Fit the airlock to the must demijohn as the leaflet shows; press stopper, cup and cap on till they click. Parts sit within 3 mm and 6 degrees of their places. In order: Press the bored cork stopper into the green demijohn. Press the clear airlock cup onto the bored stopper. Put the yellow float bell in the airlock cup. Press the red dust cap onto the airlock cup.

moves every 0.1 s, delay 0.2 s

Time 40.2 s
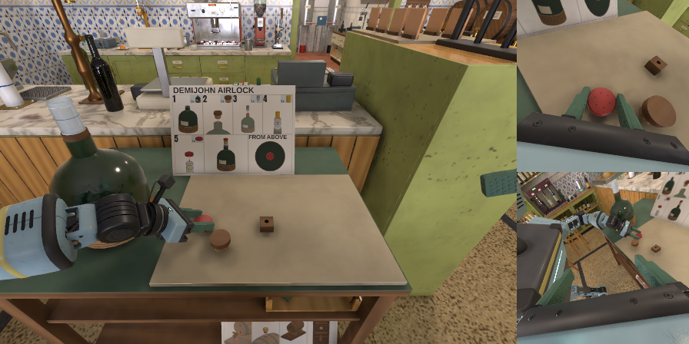C536 R547531278412543519530520593110e621575242 L465613354558562554568500427048e371567281 E515536

L494464502499493501500
L491455502499491501500e495481500
L486449503498489501500
L483447504498487501500
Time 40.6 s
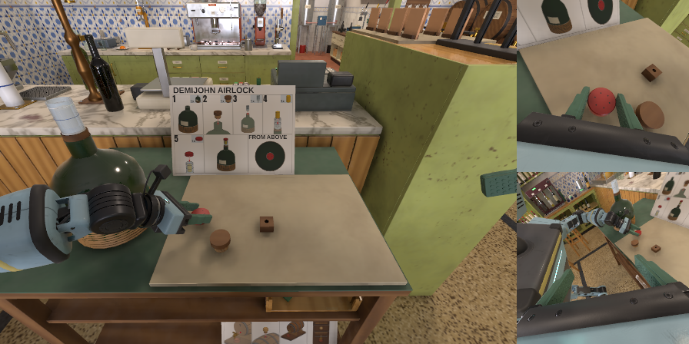C536 R547531278412543519530520593110e621575242 L463602355553562557573500432048e370561281 E515536

L481448504498486501500
L479449504498486500500
L477449504498485500500
L476450504498484501500
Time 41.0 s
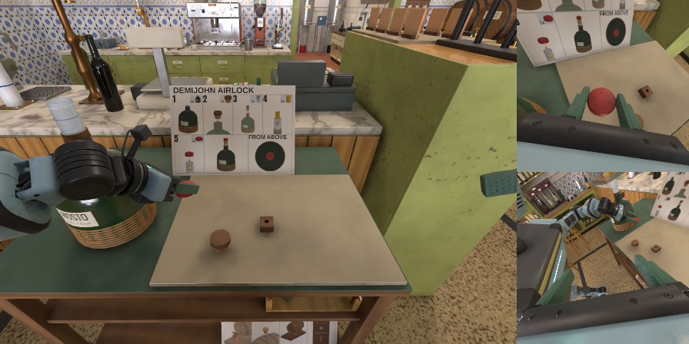C536 R547531278412543519530520593110e621575242 L455579356541565564585499447048e368554281 E515536

L474450504497484501500
L472451505497484501500
L470453505498484501500
L469454504498484501500
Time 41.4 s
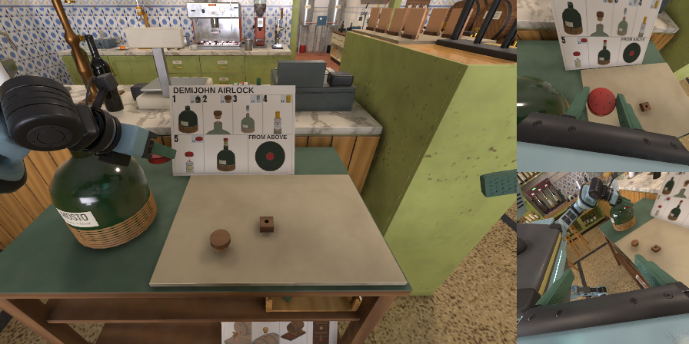C536 R547531278412543519530520593110e621575242 L446560358527567569594498466048e369549282 E515536

L466455504498485501500
L463457505498485501500e505481506
L460461505498486501500
L456467505498487501500
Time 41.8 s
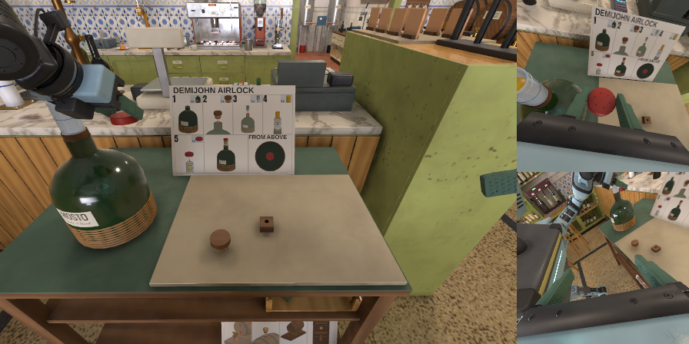C536 R547531278412543519530520593110e621575242 L432540359510569571599498488048e372543286 E515536

L453480506499488501500
L454494506499489501500
L464505504499492501500
L477510502500496501500
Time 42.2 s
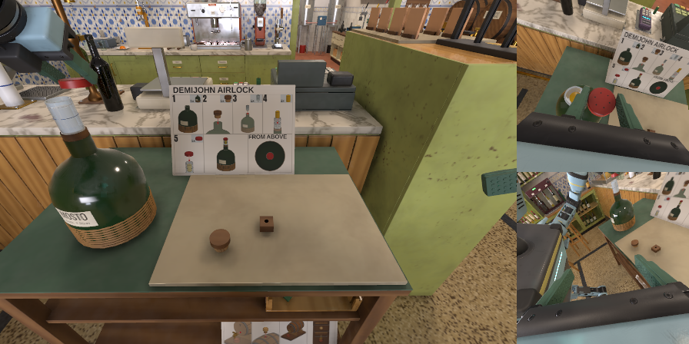C536 R547531278412543519530520593110e621575242 L414526361495572570600499508048e372537286 E515536

L489507501
L497502501500499500500
hold
L501500500
